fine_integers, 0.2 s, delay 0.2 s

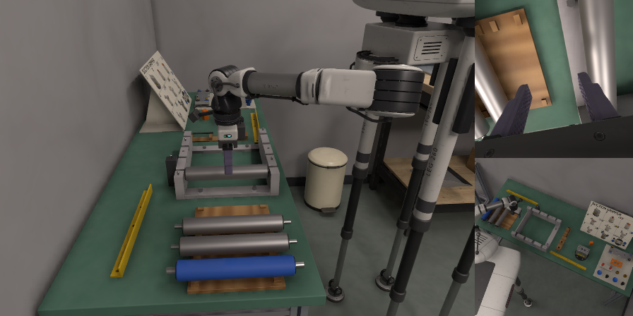R 680 30 128, 0 0 -100, -20 -98 0, 57. Base. Camera 846 779 553, -22 -86 -47, -97 25 -1
67996,3022,12830,31237,-3231,32,5658,0,0,0

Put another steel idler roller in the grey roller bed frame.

69560,12755,12653,31254,-3240,14,5658,-7,-3,-1
